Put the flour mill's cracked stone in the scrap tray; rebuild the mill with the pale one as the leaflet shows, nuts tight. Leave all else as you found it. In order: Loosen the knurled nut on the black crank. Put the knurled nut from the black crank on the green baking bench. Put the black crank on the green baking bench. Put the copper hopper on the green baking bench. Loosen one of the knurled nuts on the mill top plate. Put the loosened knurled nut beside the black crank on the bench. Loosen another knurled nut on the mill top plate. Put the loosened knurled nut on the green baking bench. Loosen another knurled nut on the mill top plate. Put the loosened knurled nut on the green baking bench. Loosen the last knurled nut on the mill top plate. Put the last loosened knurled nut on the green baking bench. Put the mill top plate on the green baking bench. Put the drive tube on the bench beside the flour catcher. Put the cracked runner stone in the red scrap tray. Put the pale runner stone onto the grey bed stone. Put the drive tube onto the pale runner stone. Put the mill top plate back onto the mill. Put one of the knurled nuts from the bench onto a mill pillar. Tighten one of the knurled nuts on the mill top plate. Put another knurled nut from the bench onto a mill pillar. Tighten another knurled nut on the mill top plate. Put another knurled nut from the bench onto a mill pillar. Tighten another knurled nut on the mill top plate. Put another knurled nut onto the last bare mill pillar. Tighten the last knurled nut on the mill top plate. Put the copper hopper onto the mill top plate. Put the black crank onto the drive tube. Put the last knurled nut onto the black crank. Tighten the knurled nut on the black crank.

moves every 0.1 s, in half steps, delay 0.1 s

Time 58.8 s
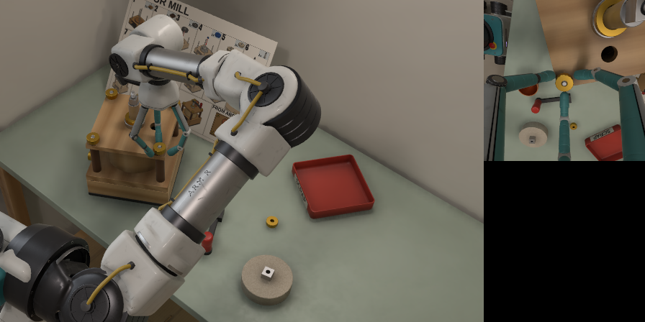C548 R476775504500600500583500556033t500478699i520511700m480512699e525673432

R498498499501470498500t500504500i496498500m505497500
R498498499500408500500t500505498i494497498m506497498e523530502
R498498499500370500500t500510497i489493496m510494496
R498498499500356500500i488491495m511494496e532546504
R498498499500352500500t500510497m511495496
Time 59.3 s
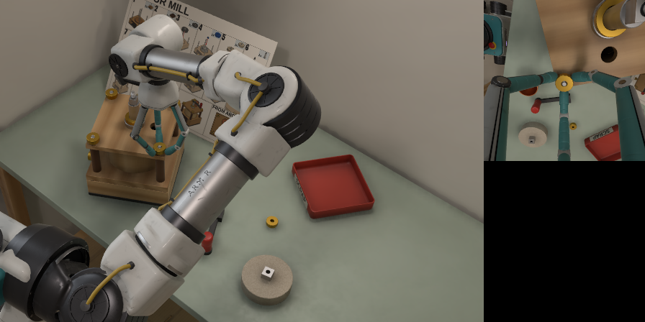C548 R476775504500600500569500572023t500482699i515510700m485508699e527675433

R498496499500350500500t500512496i487490494m513494495e525546506
R498498499500350500500t500513496i485488494m514493495
R498496499500350500500t500513496i484487493m515492494e519538504
R498496499500350500500
R498496499500350500500t500512496
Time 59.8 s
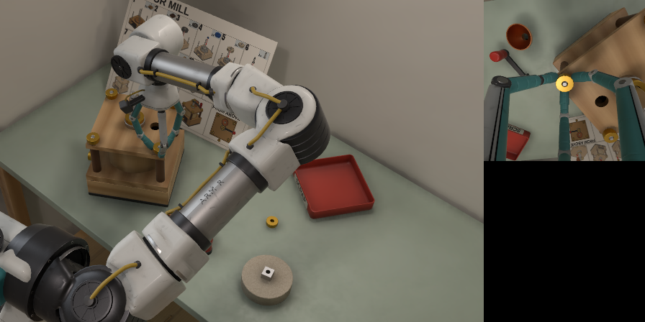C548 R476775504500600500465500594022t500483699i515510699m485509699e533685434

R498498499500350500500e516540505
R498498499500350500500
R497496498501350498500e511530508
R497496498501352498500
R497496498501352498500e509532504
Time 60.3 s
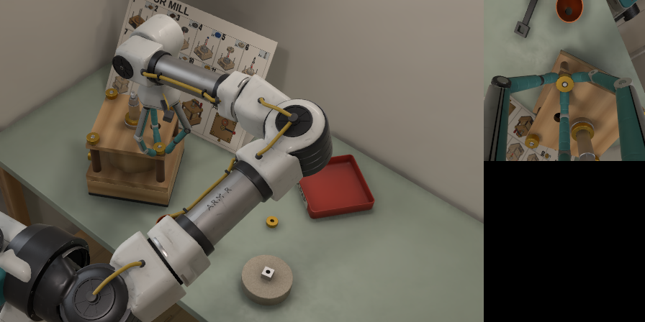C548 R476775504500600500400500509022t500483699i515510699m485509699e536693435

R498498499500350500500i485486493m516492494e509532504
R498496499500350500500
R498496499500350500500e506530505
R498496499501350498500i486486494m517493494
R498496499501350498500e506524502
